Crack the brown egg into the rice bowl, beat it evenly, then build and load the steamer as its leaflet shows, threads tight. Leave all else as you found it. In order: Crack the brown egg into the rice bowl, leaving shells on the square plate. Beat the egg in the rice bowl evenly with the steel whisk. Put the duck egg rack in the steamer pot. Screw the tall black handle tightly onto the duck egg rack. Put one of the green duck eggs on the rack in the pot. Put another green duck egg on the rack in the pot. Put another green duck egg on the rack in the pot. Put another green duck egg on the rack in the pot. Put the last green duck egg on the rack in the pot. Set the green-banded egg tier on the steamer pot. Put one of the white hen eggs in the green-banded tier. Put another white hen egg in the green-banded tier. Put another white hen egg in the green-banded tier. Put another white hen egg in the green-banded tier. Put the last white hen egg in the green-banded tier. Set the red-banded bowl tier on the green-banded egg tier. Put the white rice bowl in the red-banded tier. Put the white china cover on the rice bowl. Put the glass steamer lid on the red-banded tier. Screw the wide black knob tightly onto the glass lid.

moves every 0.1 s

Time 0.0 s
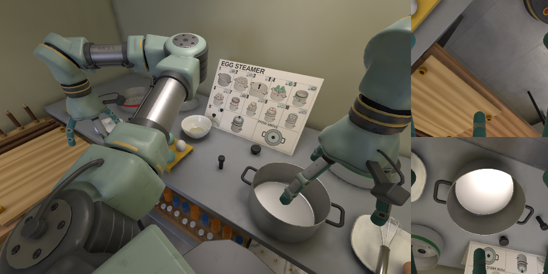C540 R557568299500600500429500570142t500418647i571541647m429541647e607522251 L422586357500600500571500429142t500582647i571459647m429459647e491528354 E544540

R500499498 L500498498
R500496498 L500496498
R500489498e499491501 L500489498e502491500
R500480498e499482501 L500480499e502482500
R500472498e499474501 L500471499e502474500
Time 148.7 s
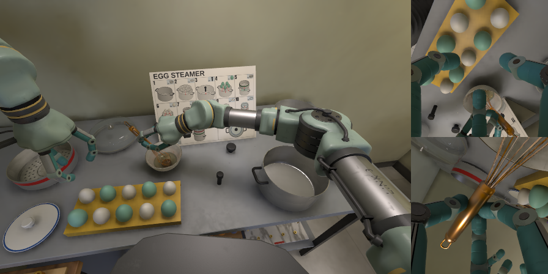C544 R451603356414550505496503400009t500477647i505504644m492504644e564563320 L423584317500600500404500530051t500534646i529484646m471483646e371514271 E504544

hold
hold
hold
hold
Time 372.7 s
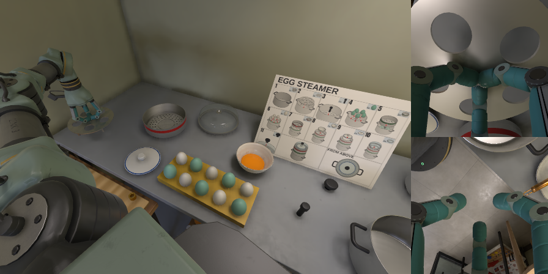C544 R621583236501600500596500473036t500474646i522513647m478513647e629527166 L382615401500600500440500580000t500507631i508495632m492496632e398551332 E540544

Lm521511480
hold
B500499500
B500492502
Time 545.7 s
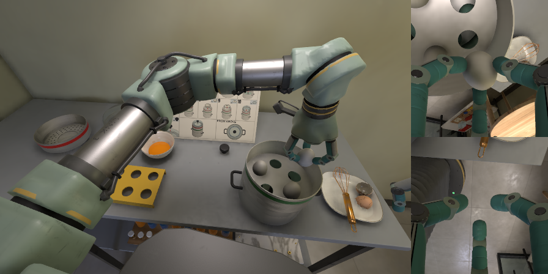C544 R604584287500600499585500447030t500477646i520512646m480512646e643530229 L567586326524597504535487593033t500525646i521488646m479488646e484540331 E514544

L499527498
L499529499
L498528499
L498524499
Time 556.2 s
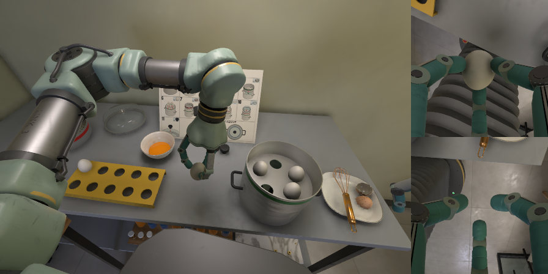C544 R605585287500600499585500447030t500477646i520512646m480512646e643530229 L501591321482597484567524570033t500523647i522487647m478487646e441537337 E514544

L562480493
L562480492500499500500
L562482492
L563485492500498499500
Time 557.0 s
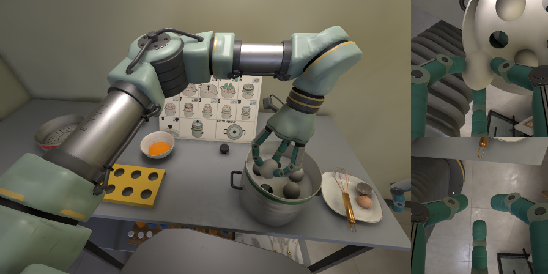C544 R604585287500600500585500447030t500477646i520512646m480512646e643530230 L543584316482597483565525572032t500522647i522487647m478487646e482530330 E514544

L509504498t500494498i489505496m510504496
Lt500495498i491504496m508503497
hold
hold
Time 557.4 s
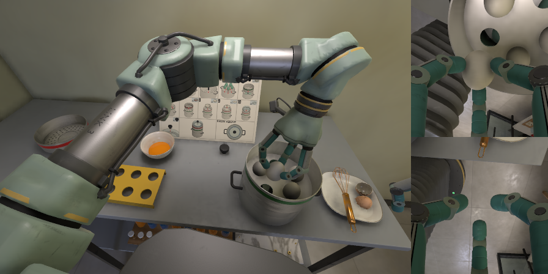C544 R604585287500600499585500447030t500477646i520512646m480512646e643530230 L546585316483597483565524572033t500522647i522487647m479487646e485531329 E514544

L499498499500499500500
hold
L499502500502500499500
L498507501504502496500
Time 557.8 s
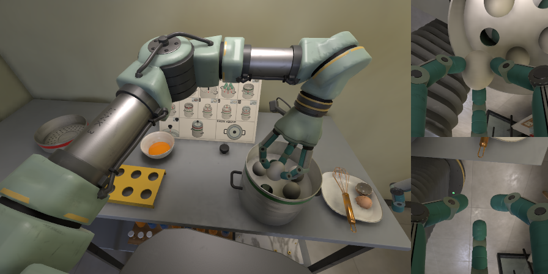C544 R604585287500600499585500447030t500477646i520512646m480512646e643530229 L546585316483597483565524572033t500522647i522487646m479487646e485531329 E514544

L497515501505502495500
L497522500503502496500
L498527499502501498500
L499528499
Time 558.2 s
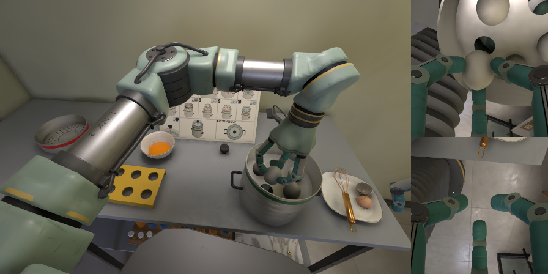C544 R604585287500600499585500447030t500477646i520512646m480512646e643530230 L546591317487598488567518572033t500522647i522487646m479487646e483536331 E514544

L499526499
L499522499
L498518499
L498514499
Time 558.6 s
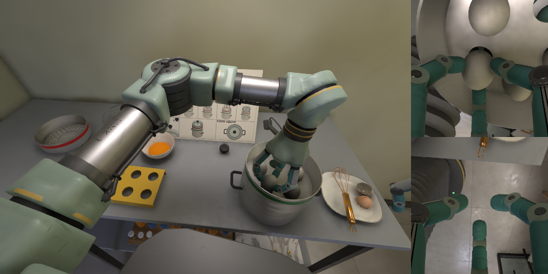C544 R604585287500600499585500447030t500477646i520512646m480512646e643530229 L546600317487598488567517572033t500522647i522487646m479487646e483542332 E514544

L498509499
hold
hold
hold
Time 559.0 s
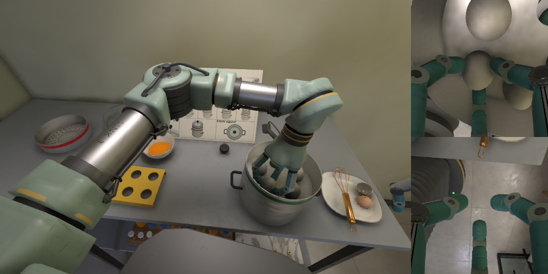C544 R604585287500600500585500447030t500477646i520512646m480512646e643530230 L546603317487598488567517572033t500522647i522486646m478487646e483543332 E514544

L499500499t500498499i495502498m504502498
Lt500501500i499500500m500501500
Lt500502500i501499500m499499500
Lt500503500i503499500m498499500
Lt500504500i504499500m497498500
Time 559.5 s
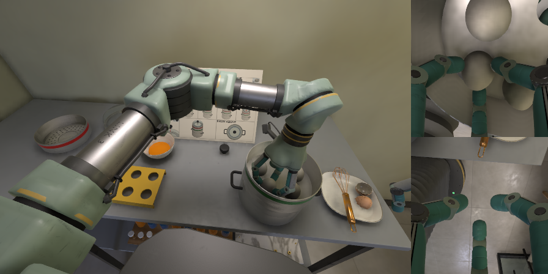C544 R604585287500600499585500447030t500477646i520512646m480512646e643530230 L546604317487598488567517572036t500524647i523485647m477486646e483544332 E514544

Li503499500
Lt500504500i501500500
Lm501500500
L499493499m500501500
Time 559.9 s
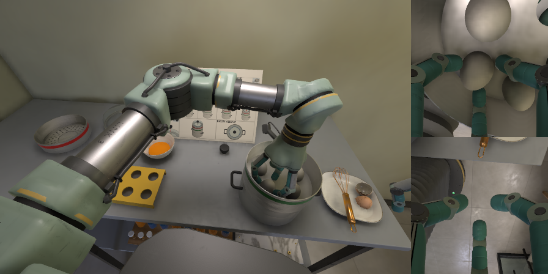C544 R604585287500600499585500447030t500477646i520512646m480512646e643530229 L546604317487598488567517572043t500529647i526484647m474485646e483544332 E514544

L500484500e504493498
L501472501e504485497
L502463502
L492461504501501500500
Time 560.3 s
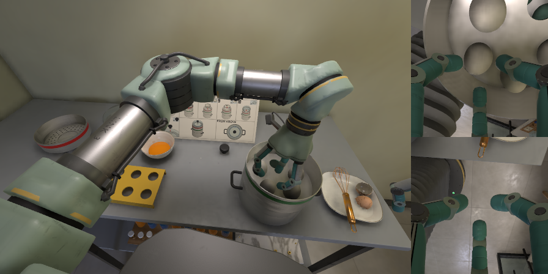C544 R604585287500600499585500447030t500477646i520512646m480512646e643530229 L546594317487599489567517572043t500530647i525485647m474486646e483539331 E514544

L473469507502503500500
L452481510503504499500
L438492513503505499500m500499500
L433499513504505499500
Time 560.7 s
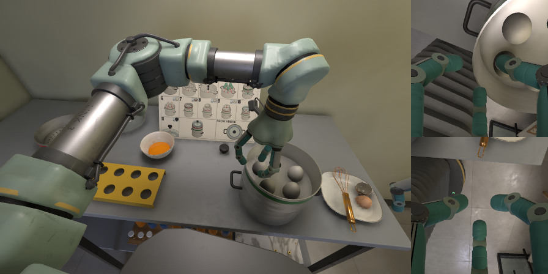C544 R604585287500600500585500447030t500477646i520512646m480512646e643530230 L534588321488599492570514570043t500530647i525485647m474486646e470532334 E514544

L432504513504505499500
L433507512504505499500e435505506
L434508512504505499500e435506502
L434509511504505499500e433508498
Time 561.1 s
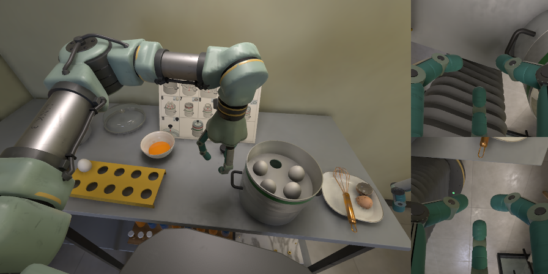C544 R604584287500600499585500447030t500477646i520512646m480512646e643530229 L508591326489599499575509565043t500530647i525485647m474485646e447533337 E514544

L433509512504505499500
L433510511504506499500
L433510511504506499500
L433509510504506499500
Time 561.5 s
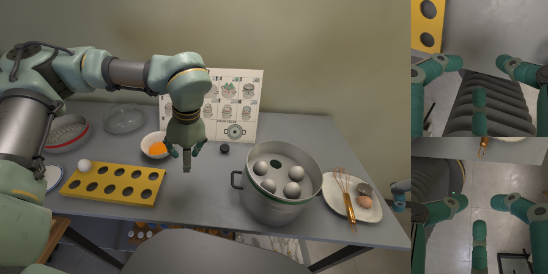C544 R605585287500600499585500447030t500477646i520512646m480512646e644530229 L485594331491600504580504560043t500530647i525485647m474485646e423535333 E514544

L433509510504505499500
L433509509504505498500
L433509509504505498500
L433509508504505498500
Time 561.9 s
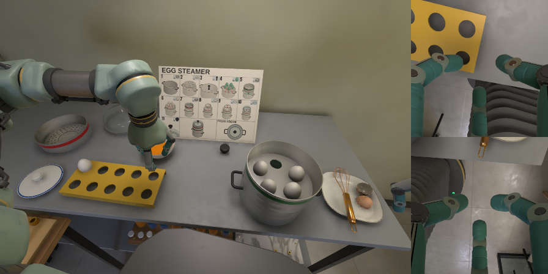C544 R605585287500600499585500447030t500477646i520512646m480512646e644530229 L462598335494599509584500555043t500530647i525485647m474485646e399537322 E514544

L433509508504505498500
L433509508504505498500
L433509509504505498500
L433509509504506498500
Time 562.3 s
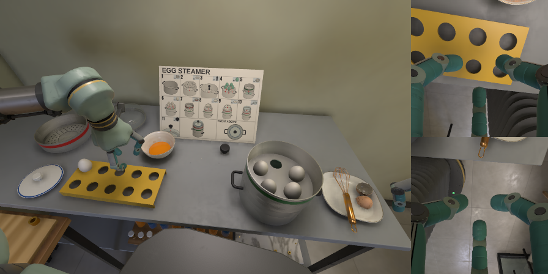C544 R605584287500600500585500447030t500477646i520512646m480512646e644530229 L439602339498599514587495550043t500530647i525485647m474485646e378542303 E514544

L433509509504505498500
L434509508504505498500
L434510508504505499500
L434510508504506499500
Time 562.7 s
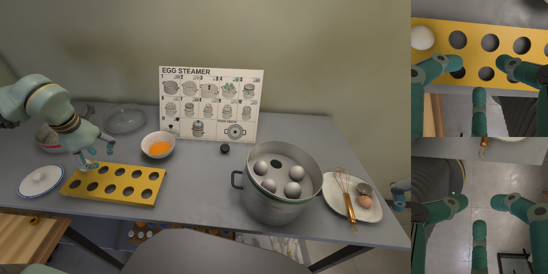C544 R605584288500600499585500447030t500477646i520512646m480512646e644530230 L416605342501598519590491544043t500530647i525485647m474485646e366548284 E514544

L434509509504506499500
L438508508504505498500
L444507507504504498500
L459505505503503499500
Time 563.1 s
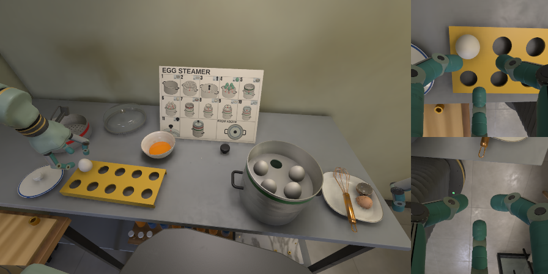C544 R605584288500600499585500447030t500477646i520512646m480512646e644530230 L395609346505597523592486538043t500530647i525485647m474485646e361551270 E514544

L477502502
hold
hold
hold
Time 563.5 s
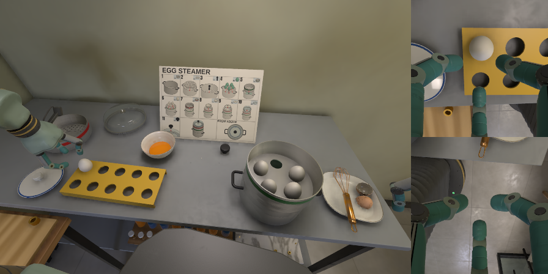C544 R605584288500600499585500447030t500477646i520512646m480512646e644530230 L391609346505597523592486536043t500530647i525485647m474485646e361551267 E514544

hold
hold
L503511504t500504500i503499500m497499500
L505523508
L505533509i503499500
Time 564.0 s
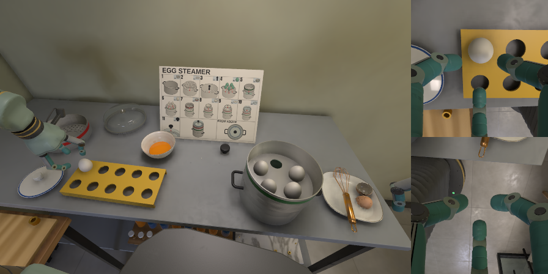C544 R605584288500600500585500447030t500477646i520512646m480512646e644530230 L392613348505597523592486537047t500532647i527484647m473484646e361551269 E514544

L504533507
L502529504
L501524502
L500514500
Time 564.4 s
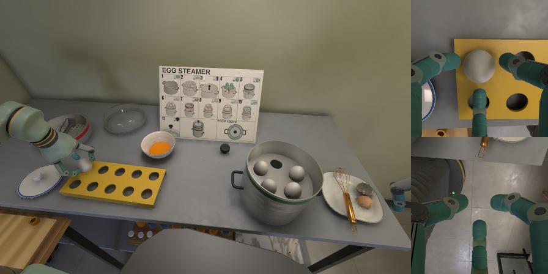C544 R605585288500600499585500447030t500477646i520512646m480512646e644530230 L393623350505597523592487537050t500533647i529484647m472484646e362552272 E514544

hold
hold
hold
Lt500496500i496502500m503502500
Lt500495500m504502500
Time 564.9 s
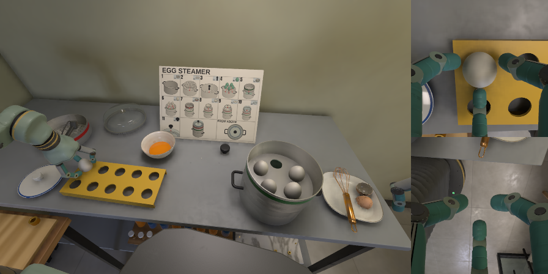C544 R605584288500600499585500447030t500477646i520512646m480512646e644530230 L393626350505597523592486537047t500532647i527484647m473484646e362552273 E514544

Lt500495500i496503500
Lt500495500i496503500m504502500
Lt500495500i496503500m504502500
Lt500499500i495502500m504502500
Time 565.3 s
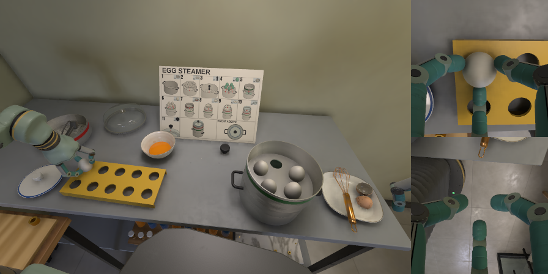C544 R605584288500600499585500447030t500477646i520512646m480512646e644530230 L393625350505597523592486536038t500527647i523487647m477487647e362552273 E514544

Lt500501500i499500500m504502500
L500499499t500496499i496502498m503502499
Lt500492497i492505496m506504497
Lt500488496i488507494m510506495
Lt500490496
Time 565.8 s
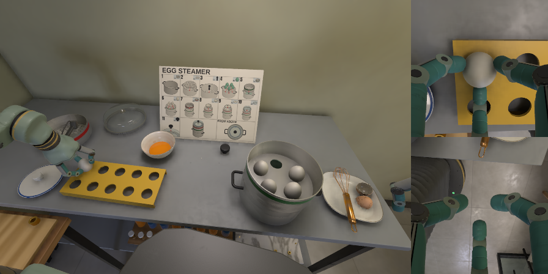C544 R605584288500600499585500447030t500477646i520512646m480512646e644530230 L393626350505597523592486537035t500526646i522487646m478488646e362552273 E514544

Li489507496m510505496
hold
hold
L500488499
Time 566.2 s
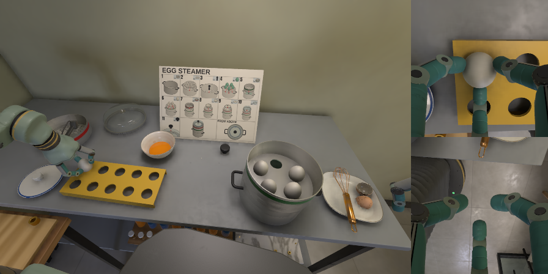C544 R605584288500600499585500447030t500477646i520512646m480512646e644530230 L393626350505597523592486537034t500525646i522487646m478488646e362552273 E514544

L504477499
L520470498i491509495
L539472496
L555477495
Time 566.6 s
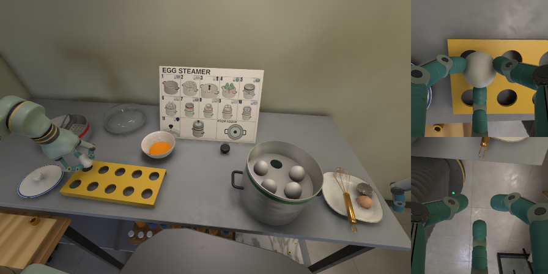C544 R605584288500600499585499447030t500477646i520512646m480512646e644530230 L398618349505597523592486537033t500525646i521487646m479488646e363551274 E514544

L562480495
Re500501501 L565482495e514491537
L566482495
L565481494
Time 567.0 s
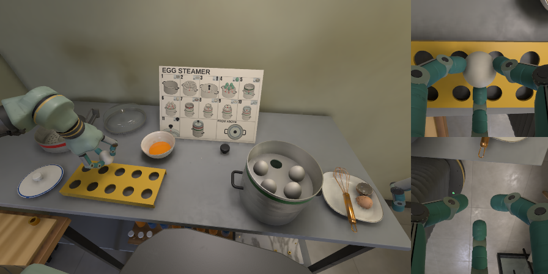C544 R605584288500600499585500447030t500477646i520512646m480512646e644530230 L420611348505597524592486537033t500525646i521487646m479488646e367548285 E514544

L565482493
L565482493
L566482494i491510496m509503497
L565482495e542482551
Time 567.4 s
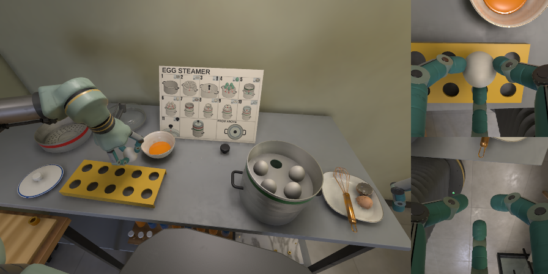C544 R605584288500600499585499447030t500477646i520512646m480512646e644530230 L443605346505597524592487537033t500525646i522487646m479488646e377544301 E514544

L565482495
L565482494
L565482494i489509495m507505497
L565482494
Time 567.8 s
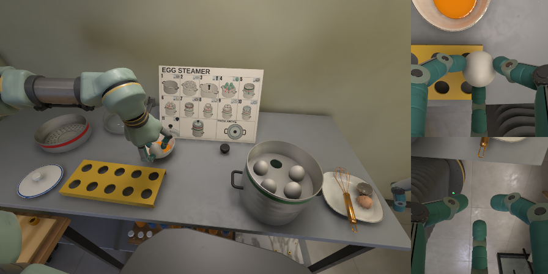C544 R605584287500600499585500447030t500477646i520512646m480512646e644530229 L466599344505597524592487537033t500525646i523488647m481488646e394537318 E514544

L564482494
L565482494
L564482494
L565482495
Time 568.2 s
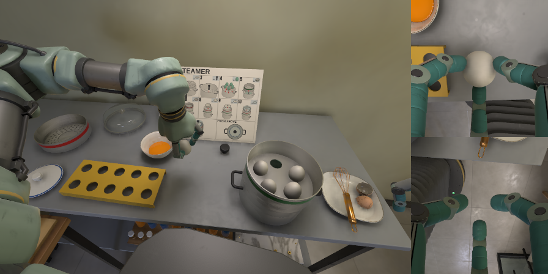C544 R605584287500600499585500447030t500477646i520512646m480512646e644530229 L489594342505597523592487537033t500526646i523488647m480488646e415532330 E514544

L564482495
L564482495
L564482494
L564483494
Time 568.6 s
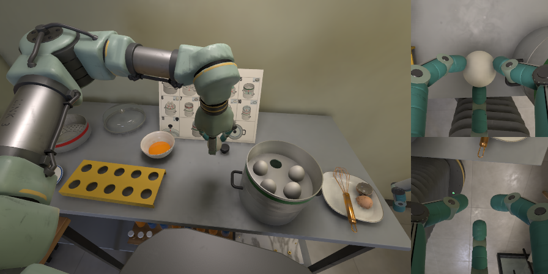C544 R605584287500600499585500447030t500477646i520512646m480512646e643530229 L508589341505597523592487537033t500526646i523488647m480488646e438527335 E514544

L564484494
L564486494
L564488494i489509494m506504497
L565492494
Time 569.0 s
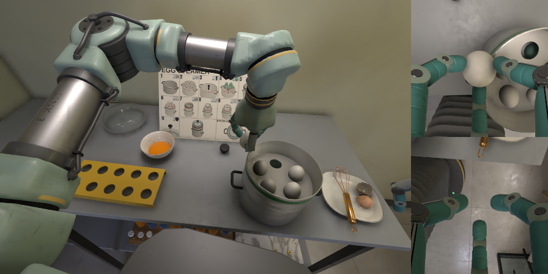C544 R604584287500600499585500447030t500477646i520512646m480512646e643530229 L534583339505597523592487537033t500526646i522488647m480488646e461524334 E514544

L564495495
L555501495
L543506496
L524506497
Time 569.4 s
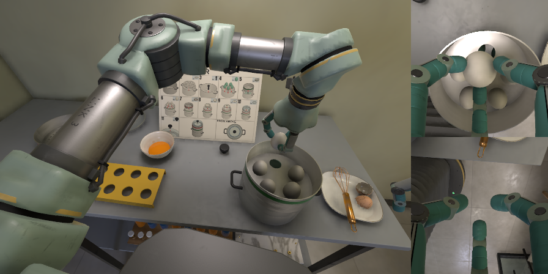C544 R604584287500600499585500447030t500477646i520512646m480512646e643530230 L555583337504597523592487537033t500526646i522488646m480489646e481524329 E514544

hold
hold
L498499499
hold
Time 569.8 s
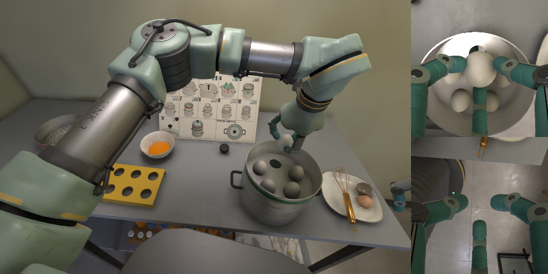C544 R604584287500600499585500447030t500477646i520512646m480512646e643530230 L557584337505597523592486537033t500526646i522488646m480489646e484525328 E514544

L499499499
hold
hold
L497499499i490510495m506504498
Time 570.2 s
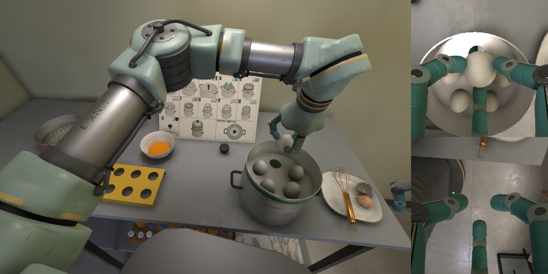C544 R604584287500600499585500447030t500477646i520512646m480512646e643530230 L558585337505597523592486537033t500526646i522488646m480489646e484525328 E514544

hold
hold
hold
hold
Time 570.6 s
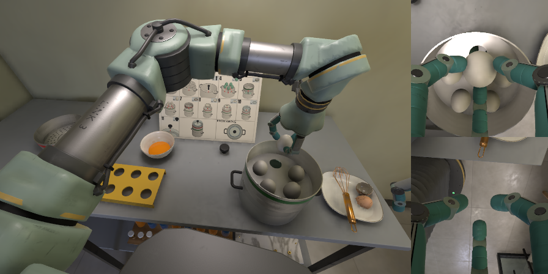C544 R604584287500600499585500447030t500477646i520512646m480512646e643530229 L557585337505597523592486537033t500526646i522488646m479489646e483525328 E514544

L498510498500499500500
L498522498500498500500
L498533498
L498534499
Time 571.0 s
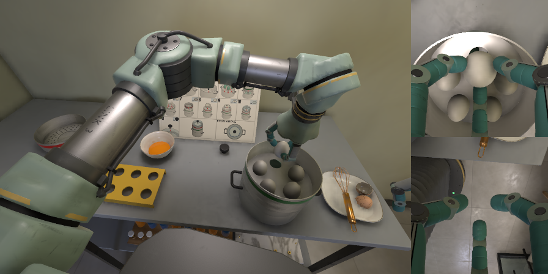C544 R604584287500600499585500447030t500477646i520512646m480512646e643530230 L557593337505597523591486538033t500526646i522489646m479489646e484529329 E514544

L498530498
L498526498
L499519499
L499515499
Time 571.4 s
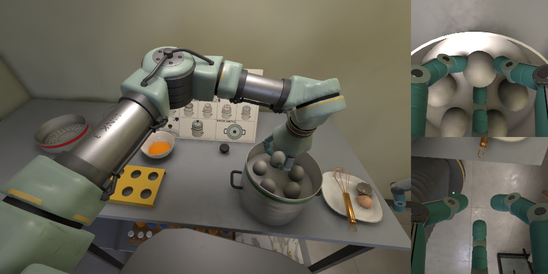C544 R604584287500600499585500447030t500477646i520512646m480512646e643530229 L557601336505597523591486538033t500526646i522489646m479489646e484536330 E514544

L499508499
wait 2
Lt500493497i493507496m504503498
Lt500498499i498503499m501501499
Lt500501500i501500500m499500500
Lt500502500i502499500m498499500
